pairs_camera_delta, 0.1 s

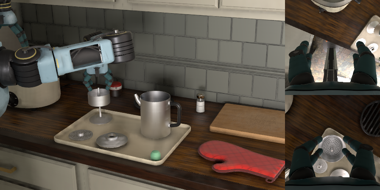R -178 -42 1780, 0 71 71, 100 -6 7, 49, tips 19 -32 131, 19 34 131, -19 34 131, -19 -35 131. L -520 -195 1699, 3 93 37, 100 -1 -5, 112, tips 19 66 131, 19 -66 131, -19 -66 131, -19 66 131. Camera 773, -3 -93 -37

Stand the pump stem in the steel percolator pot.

R: position x=-1 y=-1 z=+1 rotation rx=+1.7 ry=+1.5 rz=+1.1 grip=-21 thumb thumb_x=+0 thumb_y=+11 thumb_z=+0 index index_x=+0 index_y=-12 index_z=+0 middle middle_x=+0 middle_y=-12 middle_z=+0 ring ring_x=+0 ring_y=+12 ring_z=+0 | L: position x=+0 y=+0 z=+1 rotation rx=+0.1 ry=+0.0 rz=-0.1
